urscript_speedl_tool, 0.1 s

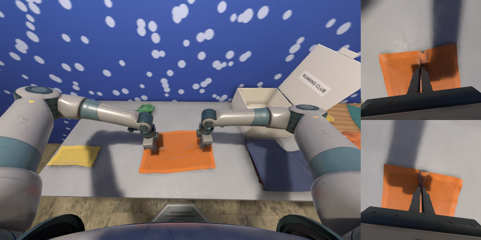R 133 670 368, 0 100 0, 5 0 -100, 6. L -159 669 347, 0 100 0, -5 0 100, 5. Base. Head 0 49. Camera 690, 0 75 66, 100 0 0

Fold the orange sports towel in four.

speedl(in_tool([0.002, -0.018, -0.078, -0.03, 0.02, 0.13]), a=5) # right
rq_move(242) # right
speedl(in_tool([0.002, 0.024, -0.077, 0.00, 0.00, 0.09]), a=5) # left
rq_move(255) # left
set_base([0.000, 0.000, 0.00])
set_head([0.00, 0.00])
